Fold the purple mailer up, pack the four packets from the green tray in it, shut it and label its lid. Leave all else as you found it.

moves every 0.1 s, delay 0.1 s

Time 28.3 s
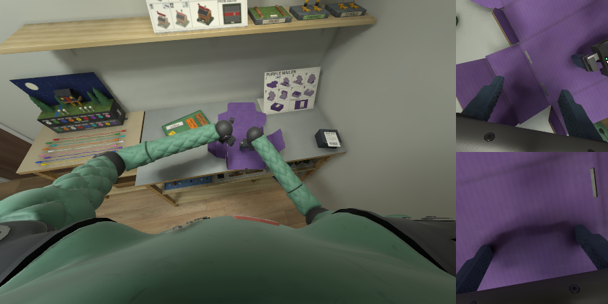C560 R535723385500598517600500504109e599677267 L496694380505594534574519435072e379640311

L501498467493535512500
L499498467493535512518
L499497466493535512500
L499497469494533511500
L500498480496521507500
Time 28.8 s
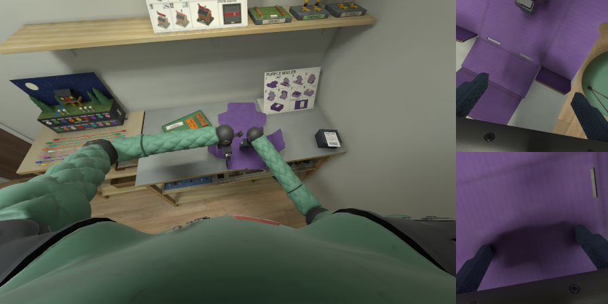C560 R535723385500598517600500504109e599677267 L497693363501598520517520403110e375630319

L500499492498508503500
hold
hold
L500499499500500500500
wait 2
L501499500
hold
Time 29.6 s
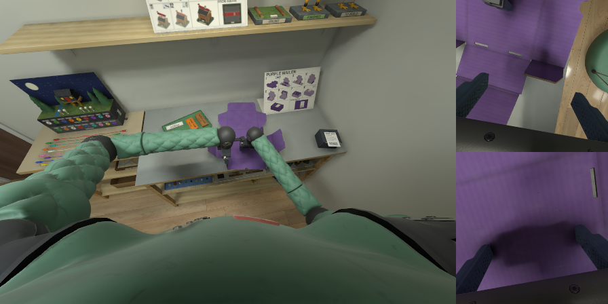C560 R535723385500598517600500504109e599677267 L497693359499598517503517402110e375627321

hold
hold
L500513499
L500526498
L500533498e505510495
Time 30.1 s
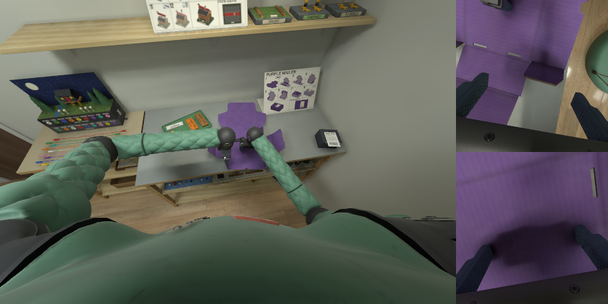C560 R535723385500598517600500504109e599677267 L497697359500599517503517402110e376628321

L500532499e506509496
L500533498e506511495
L500530499
L500515507501499500500
L500498514
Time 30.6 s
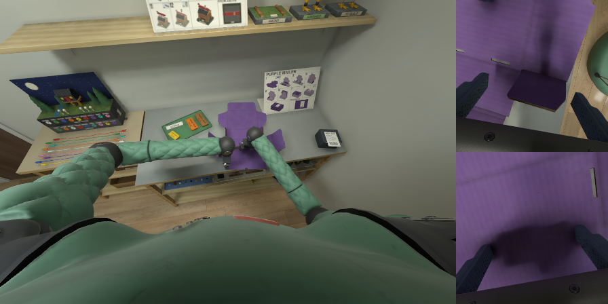C560 R535723385500598517600500504109e599677267 L497713359499598517504517402110e378633318

L500485517503500500500
L501479516504500500494
L501478519505500500500
R500499500500500500500 L500506494499500500500
hold
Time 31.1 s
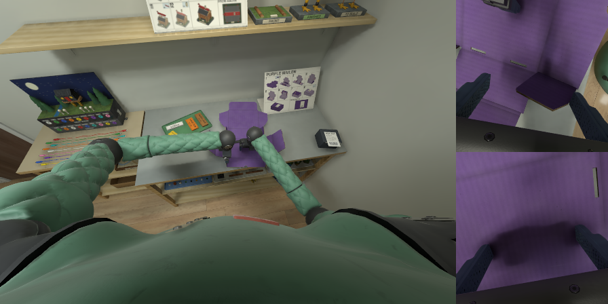C560 R535723385499598517600500504110e599677267 L497705367499598521504521402105e379631321

hold
hold
hold
R501501498501500500460 L499500498500501500478
R501502498500500499500 L498503499500502500487
